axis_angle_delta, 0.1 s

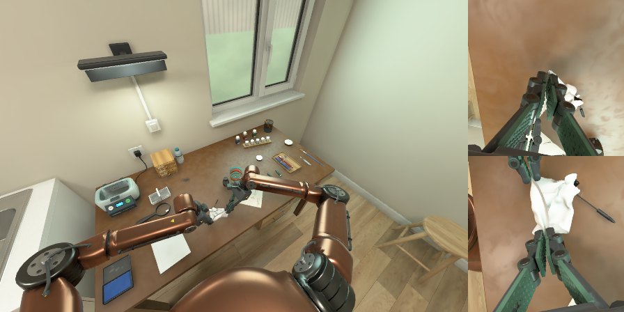R 505 -240 795, 0 53 -85, 100 0 1, 2. L 504 -122 795, 0 -31 -95, 100 0 0, 4. Camera 135 -44 1625, 61 -38 -70, -53 -85 0

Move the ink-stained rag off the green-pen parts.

right position: 0.0 -0.1 0.1; rotation: -0.92 -0.35 -0.20 0.1; gripper: 0.4
left position: 0.0 0.1 0.0; rotation: -0.94 0.10 -0.34 0.1; gripper: 3.0
